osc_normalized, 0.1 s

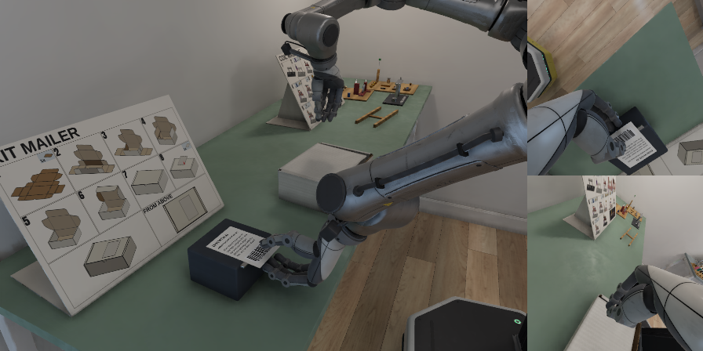R 599 -27 957, 5 19 -98, -26 -95 -20, 0, tips 18 46 134, 25 55 135, 6 53 135, -11 55 131. L 577 466 857, 95 -20 -24, 24 -5 97, 26, tips 15 -30 134, 25 -71 135, 6 -72 135, -11 -72 132. Base. Camera 405 978 1282, 30 -84 -45, -94 -33 0

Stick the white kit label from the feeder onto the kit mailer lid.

[0.000, 0.000, 0.000, 0.000, 0.000, 0.000, 1.00, 0.000, 0.000, 0.000, 0.000, 0.000, 0.000, 0.000, 0.000, 0.000, 0.000, 0.000, 0.000, 0.000, 0.000, 0.000, 0.000, 0.000, 0.000, 0.49, 0.000, 0.000, 0.000, 0.000, 0.000, 0.000, 0.000, 0.000, 0.000, 0.000, 0.008, 0.000, 0.000, 0.000, 0.000]
